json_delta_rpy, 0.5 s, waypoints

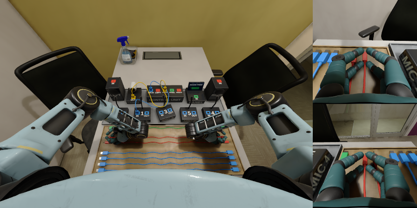R 312 -386 36, 0 -91 -43, -100 0 0, 3, tips 19 -10 130, 19 10 130, -19 10 130, -19 -10 130. L 311 273 36, -2 91 -42, 100 2 0, 4, tips 19 10 130, 19 -10 130, -19 -10 130, -19 10 130. Base. Head 0 57. Camera 123 -1 686, 54 0 -84, 0 -100 0

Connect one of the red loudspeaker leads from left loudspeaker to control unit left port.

{"right": {"position": {"x": 0.1, "y": -0.1, "z": 0.0}, "grip": 0.04, "thumb": {"thumb_x": 0.0, "thumb_y": -0.9, "thumb_z": 0.9}, "index": {"index_x": 0.0, "index_y": 0.6, "index_z": 0.4}, "middle": {"middle_x": 0.0, "middle_y": 1.1, "middle_z": 0.6}, "ring": {"ring_x": 0.0, "ring_y": -0.2, "ring_z": 1.5}}, "left": {"position": {"x": 0.0, "y": -0.1, "z": 0.0}, "grip": 0.04, "thumb": {"thumb_x": 0.0, "thumb_y": -0.1, "thumb_z": 0.5}, "index": {"index_x": 0.0, "index_y": -0.6, "index_z": 0.8}, "middle": {"middle_x": 0.0, "middle_y": -0.7, "middle_z": 1.0}, "ring": {"ring_x": 0.0, "ring_y": 1.2, "ring_z": 1.0}}}
